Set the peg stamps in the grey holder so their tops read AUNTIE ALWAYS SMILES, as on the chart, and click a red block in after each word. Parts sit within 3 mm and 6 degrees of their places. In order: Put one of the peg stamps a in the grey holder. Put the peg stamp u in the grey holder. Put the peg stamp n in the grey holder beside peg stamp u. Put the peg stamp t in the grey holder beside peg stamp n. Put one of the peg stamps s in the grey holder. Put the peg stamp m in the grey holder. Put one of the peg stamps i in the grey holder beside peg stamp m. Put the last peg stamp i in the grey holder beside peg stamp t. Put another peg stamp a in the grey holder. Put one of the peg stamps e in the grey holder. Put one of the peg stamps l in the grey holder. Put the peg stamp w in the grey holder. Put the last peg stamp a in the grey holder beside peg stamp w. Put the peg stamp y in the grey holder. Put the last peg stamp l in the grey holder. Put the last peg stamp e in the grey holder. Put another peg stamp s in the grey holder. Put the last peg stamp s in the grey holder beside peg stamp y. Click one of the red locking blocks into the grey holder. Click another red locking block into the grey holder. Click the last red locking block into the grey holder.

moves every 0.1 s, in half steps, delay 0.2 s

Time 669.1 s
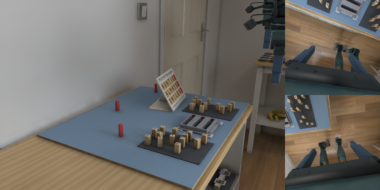C518 R626539527499600500544500590110e681494579 L593548434500600500544500590110e626483368

hold
B500501500
B502504499
B504509498
B506513497
B507517497
B509521496
B511524495
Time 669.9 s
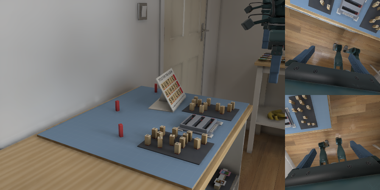C518 R624539526499600500544500590110e679494577 L590548433500600500545500589110e623483366

B513528494
B513530494
B514533494
B515535493
B516537493
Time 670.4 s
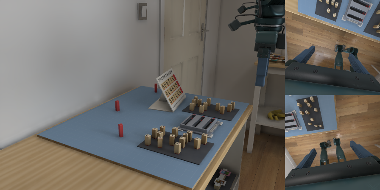C518 R614539518499600500546500589110e670494568 L579548425500600500546500589110e610483358

B517538492
B518539492
B517538492
B517538493
B516537493
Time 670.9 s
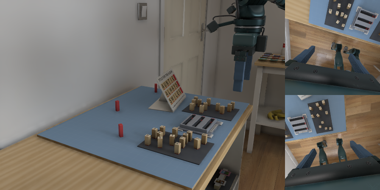C518 R599539506499600500548500588110e656494555 L561548415500600500549500587110e591483347

B516537493
B515535493
B515533493
B514530494
B512526495
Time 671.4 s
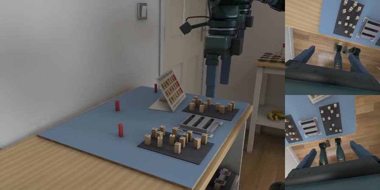C518 R584539495499600500550500586110e642494543 L543548405500600500551500586110e571483336

B510523495
B508520496
B507517497
B505512498
B504508498
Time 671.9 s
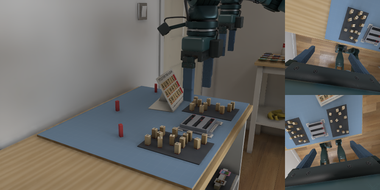C518 R573539488499600500552500585110e632494534 L531548399500600500553500585110e557483329

hold
hold
hold
hold
hold
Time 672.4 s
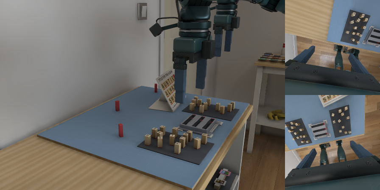C518 R570539486499600500553500585110e629494532 L527548397500600500553500585110e553483328

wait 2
L498498496
L495498491502498500500
L491498487504496500500e509504487
L488498481504494500500e514504483
L486494476504494498500e514508479
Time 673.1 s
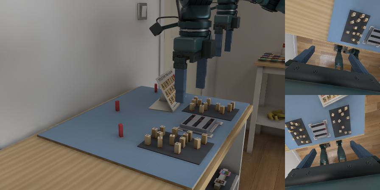C518 R570539486499600500553500585110e629494532 L527548396500600500553500585110e554483327

L485496472506494499500e515514473
L483498470508494499500e517516470
L483500468510494499500e520520468
L486500466510494499500e522524468
L486504466512494497500e522530466
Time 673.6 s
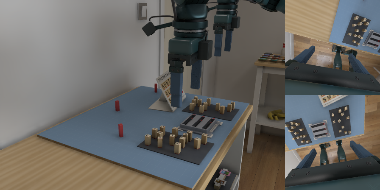C518 R570539486499600500553500585110e629494532 L523547390501600506548494587110e558486320

L488508466513494495500e518536468
L487512468515496496500e515542469
L489514475517498496500e515544471
L492518481517500494500e511548475
L493524487519504492500
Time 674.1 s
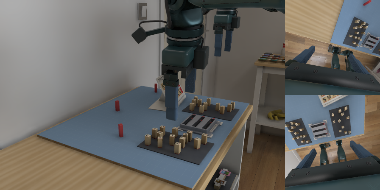C518 R570539486499600500553500585110e629494532 L519549381504598518544482588110e563495311

L494528497519506492500e500558484
L497530506519510494500e495560489
L498530516519512494500e488558497
L499530528519516494500e479558504
L500530536519518494500e473556511
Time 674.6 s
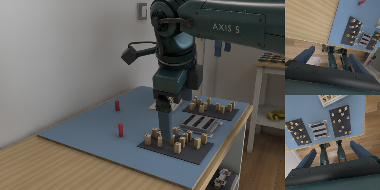C518 R570539486499600500553500585110e629494532 L518556379511593535545464582110e564510306

L499528544517520496500e470556517
L500526552514524498500e461556526
L502522561512526499500e456542534
L505516567510528499500e454526539
L505512567508528501500e453516543
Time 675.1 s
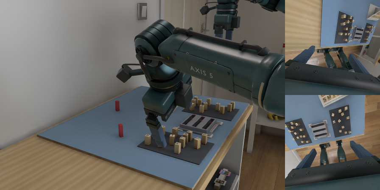C518 R570539486499600500553500585110e629493532 L518563390523586546556450565110e557525310

L505510567504528502500e450510551
L505506565499526506500e452502553
L503504565495526508500e451496559
L499504564489522507500e451486565
L497502568483514508500e450478575
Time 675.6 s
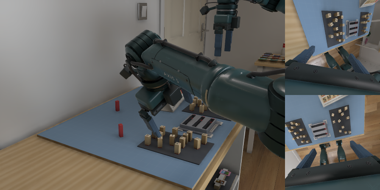C518 R570539486499600500553500585110e629494532 L520566408534584543572448546110e544530323

L491500567477506512500e453474581
L487500563474500515500e459468580
L486498559474494517500e468468577
L484494553476488518500e476468572
L485492547478486518500e480468570
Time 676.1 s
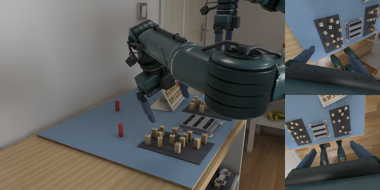C518 R570539486499600500553500585110e629494532 L518567425529593524581463545110e532524343

L488492541480486518500
L488490537482488518500
L489490531486488517500
L491490527490490515500
L492492521493492511500e499480530
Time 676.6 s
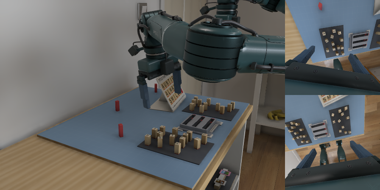C518 R570539486499600500553500585110e629494532 L514565437511599506580487559110e527517360

L494492515495494510500
L497494510495496508500
L500498504498498504500
hold
hold
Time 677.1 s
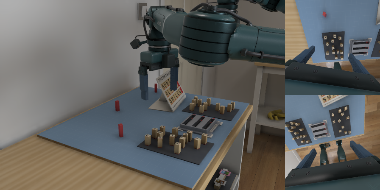C518 R570539486499600500553500585110e629494532 L513563442500600500576500565110e527512368

R501514506500512500460 L500510500500500500460
R504532515500528500460 L500524502500500500460
R509560527500554500460 L500544502500500500460
R510582535500576500460 L500560502500502500460
R514600542500590500460 L500572502498502500460
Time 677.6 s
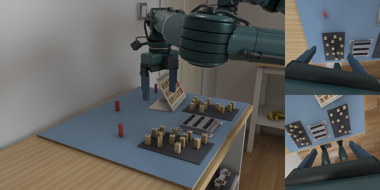C518 R570542488499600500560500580100e630495533 L513565442500600500576500566097e527513368

R513604544500594500460e526536523 L500574504498500500460
R515606546500596500460e526536521 L502572504500500500460e499526506
R515606546500596500460e524536519 L500568502500500500460e497522506
R514600542500592500466 L500550500
R512592539500586500500 L500532500
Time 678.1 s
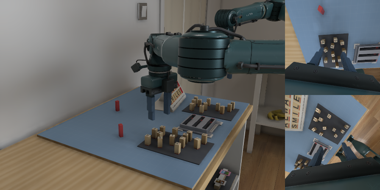C518 R573568499499600500599501512055e637504539 L513583443500600499576500565052e526521370

R509570529500564500500
R508544519500540500500 L500504500
R503518508502520500500 L500500500500502500500
hold
R500500500500500500500
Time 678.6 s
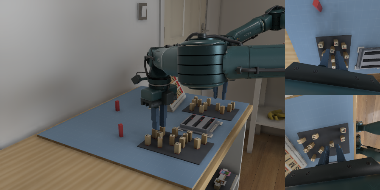C518 R576588508500600500586500449021e640513542 L513590443500600499576501565021e526524370

hold
hold
L502512500
L502524500500500502500
L500530500
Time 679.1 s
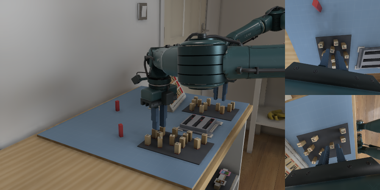C518 R577589508500600500585500447021e640514542 L513590443500600499577501564021e526524370

L498528502
L500520500
L500512500500500500479
hold
hold
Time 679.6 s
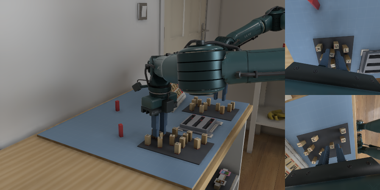C518 R577589508500600500585500447021e640514542 L513597443499600499577501564021e527527371

hold
L500496500
L500480500
L502462500500502500500
L509452509500512500500
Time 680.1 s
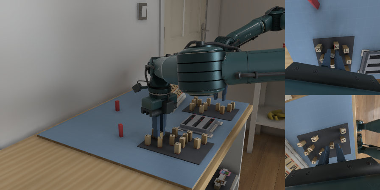C518 R577589508500600500585500447021e640514542 L513597443499600499577501564013e527527371

L520454520500528500500
L538472540500554500500e499480532
L552490556500578500500
L563498565498592500500
L567500570498596498500
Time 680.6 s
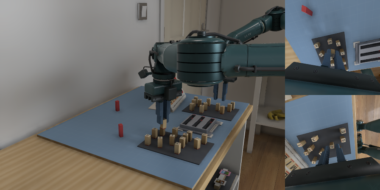C518 R577589508500600500585500447021e640514542 L517587448499600499589501546013e526523374

L565502567500594498500
L558500561502586500500e512502560
L543500547502566500500e511498547
L527500531500542500500e509494533
L513500513500520500500e504496517
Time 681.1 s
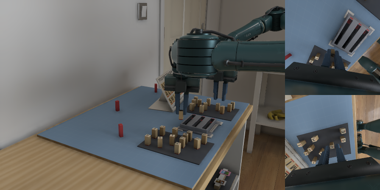C518 R577589508500600500585500447021e640514542 L534587465499600499593500464013e529524390

Le500498504
hold
L500500500500500500500
L500502500
L500512500
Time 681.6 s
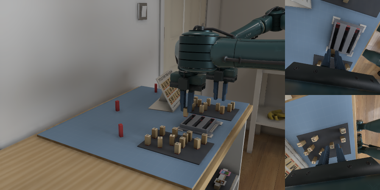C518 R577589508500600500585500447021e641514542 L538587469499600499585500447013e530523395

L498524500
L498530502502500500500
L500530502
R500504500 L500526500
R498508500 L500522500
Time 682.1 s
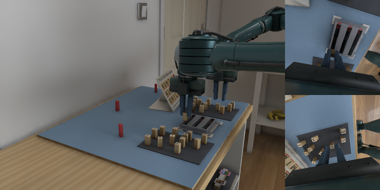C518 R577589508500600500585500447021e641514542 L537592469499600500585501447013e530525395

R496510502 L500516500
R494510501502498502500 L500512498
R496520500 L498506496
R500530498 L498502496498500500510
R500526500 L498500498498500500508
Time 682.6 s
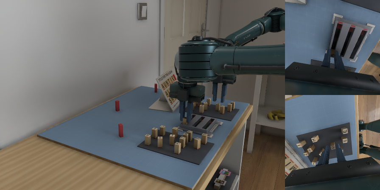C518 R576591508499600501585501447021e640515542 L537596469498600500585501447013e530528395

R500512500500500500479 L500498500
R500504500 L500482500
R500498500 L500464498
R500480500 L500454484
R498460498e506476501 L500458464
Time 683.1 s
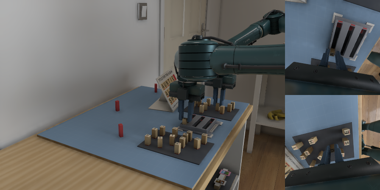C518 R576596508499600501585501447013e639517542 L537594468498600499585501447021e530527395

R489450489e494470495 L502474430
R476452477 L503492400
R456470459 L503504382
R440490441 L503504376500500498500e499496379
R427500428 L503506376e509494376
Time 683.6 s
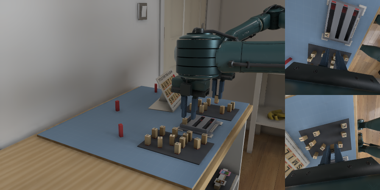C518 R572586505499600501585502447013e637512541 L537587451498600500585501447021e527523380

R422502423 L502506386
R420500423 L501504414
R422500423 L502504444
R423500427 L501504474
R431500434
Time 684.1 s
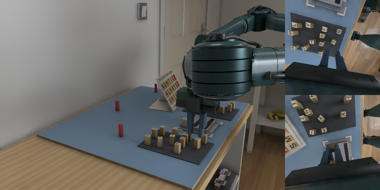C518 R552585486500600501585501447013e615513528 L538588424499600500585501447021e529522351

R449500450 L500500500
R467500470
R483500486
hold
hold
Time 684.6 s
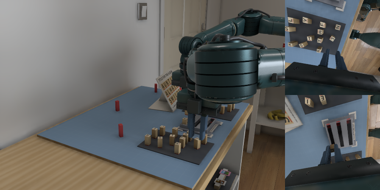C518 R538585472499600501585501447013e601515513 L538588422500600500585500447021e530522348

hold
hold
R502514500
R502526498
R502532498
R500528500
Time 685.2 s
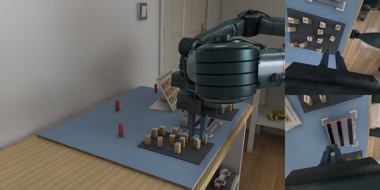C518 R538587472499600500585501447013e600516513 L538588422500600500585500447021e530522348

R500526500
R500522500
R500516500
R498512498
hold
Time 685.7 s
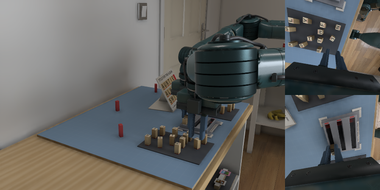C518 R539594472499600500585501447013e600520512 L538588422500600499585500447021e530522348

R498502496500500500510
R498500498500500500508
hold
hold
hold
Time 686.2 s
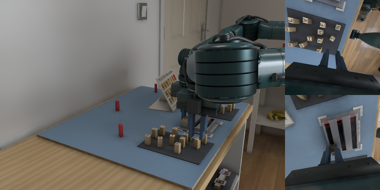C518 R538595471499600501585501447013e599521511 L538588422500600500585500447021e530522348

hold
R502500502
R509498511500508500500e505490509
R517496526500518500500 L502500502
R533490550500532502500 L508502515
R547486571500546500500 L519504532
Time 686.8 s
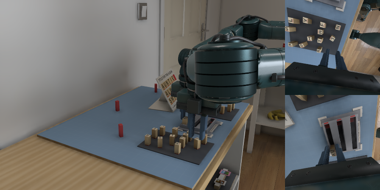C518 R539595472499600501584501446021e600520512 L538588422500600500585500447021e530522348

R555484584500556500500 L534506558
R559484587498560500500 L544508575
R561482591498560500500 L539508569
R559482591500560500500 L527504547e494500556
R557482587500558498500e575480546 L514502522
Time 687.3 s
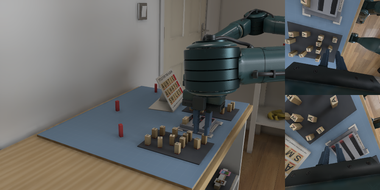C518 R551591490498600501554501416021e614515528 L544590433499600499585500447021e527524361

R552486578500554498500
R538488556500540500500 L500500500
R524492535500524500500
R512496517500512498500
R503500506
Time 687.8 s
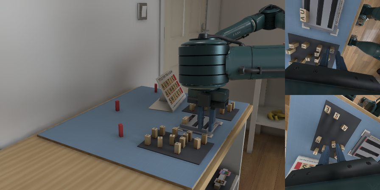C518 R565587511498600500508501400021e633512539 L548590439499600499585500447021e527524368

hold
hold
L500512500
L500524500
L500530500
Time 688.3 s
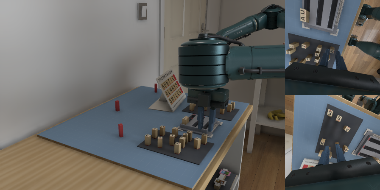C518 R567587514499600500503500400021e635512540 L548590439499600500585500447021e527524368

L500528502
L500520502
L500512500
hold
hold
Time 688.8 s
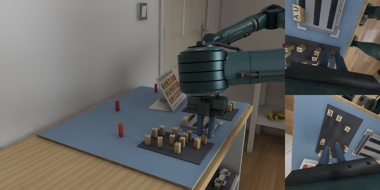C518 R567587514499600500503501400021e635512540 L548597439499600499585500447021e527527369

L500500500500500500479
hold
hold
hold
L500498502
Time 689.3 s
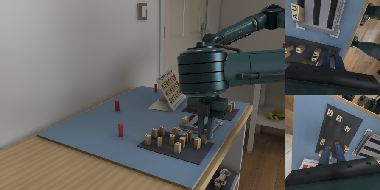C518 R567587514499600500503501400021e635512540 L548597439499600500585500447013e527528369

L497490512
L493480527
L488464555
L486454577
L482458593
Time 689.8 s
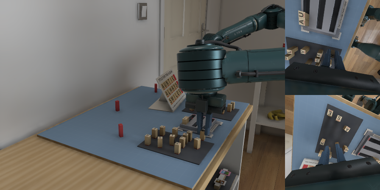C518 R567587513499600501503501400021e635512540 L547595443499600499585500447013e527527371

L482472597e512486590
L482488595e517488586
L483496587e521498581
L487500565
L492500541
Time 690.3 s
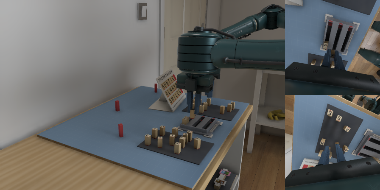C518 R567587514499600501503501400021e635512540 L543587467499600499585500447013e529523392

L496502518
hold
hold
hold
L498512500
L498526500
